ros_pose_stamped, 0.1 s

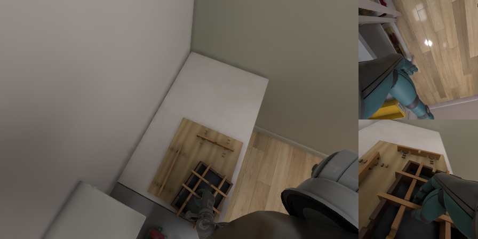R 107 -78 57, 28 20 -94, 29 -95 -11, 7, tips 15 34 124, 24 56 125, 6 56 124, -10 42 57. L -337 128 158, -62 72 -32, -32 13 94, 96, tips 15 12 123, 21 -106 124, 4 -106 125, -13 -107 122. Base. Head -35 69. Camera 206 -32 970, 30 -21 -93, -57 -82 0
right_pose: {position: {x: 0.1067, y: -0.0779, z: 0.0572}, orientation: {x: -0.975, y: -0.138, z: -0.156, w: 0.079}}
right_gripper: {position: 0.0071}
right_thumb: {thumb_x: 0.0152, thumb_y: 0.0338, thumb_z: 0.1242}
right_index: {index_x: 0.0236, index_y: 0.0556, index_z: 0.1252}
right_middle: {middle_x: 0.0058, middle_y: 0.0562, middle_z: 0.1244}
right_ring: {ring_x: -0.0100, ring_y: 0.0421, ring_z: 0.0574}
left_pose: {position: {x: -0.3371, y: 0.1284, z: 0.1575}, orientation: {x: 0.341, y: -0.736, z: -0.563, w: 0.158}}
left_gripper: {position: 0.0960}
left_thumb: {thumb_x: 0.0151, thumb_y: 0.0120, thumb_z: 0.1231}
left_index: {index_x: 0.0211, index_y: -0.1057, index_z: 0.1242}
left_middle: {middle_x: 0.0040, middle_y: -0.1062, middle_z: 0.1253}
left_ring: {ring_x: -0.0126, ring_y: -0.1069, ring_z: 0.1216}
base: {forward: 0.0000, left: 0.0000, turn_left: 0.000}
head: {pan: -0.607, tilt: 1.197}

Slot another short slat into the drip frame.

right_pose: {position: {x: 0.1056, y: -0.0775, z: 0.0551}, orientation: {x: -0.975, y: -0.137, z: -0.154, w: 0.080}}
right_gripper: {position: 0.0000}
right_thumb: {thumb_x: 0.0165, thumb_y: 0.0413, thumb_z: 0.1218}
right_index: {index_x: 0.0236, index_y: 0.0544, index_z: 0.1248}
right_middle: {middle_x: 0.0058, middle_y: 0.0541, middle_z: 0.1233}
right_ring: {ring_x: -0.0100, ring_y: 0.0414, ring_z: 0.0582}
left_pose: {position: {x: -0.3373, y: 0.1286, z: 0.1578}, orientation: {x: 0.341, y: -0.736, z: -0.563, w: 0.158}}
left_index: {index_x: 0.0211, index_y: -0.1056, index_z: 0.1242}
base: {forward: -0.0001, left: 0.0001, turn_left: 0.000}
head: {pan: -0.605, tilt: 1.197}
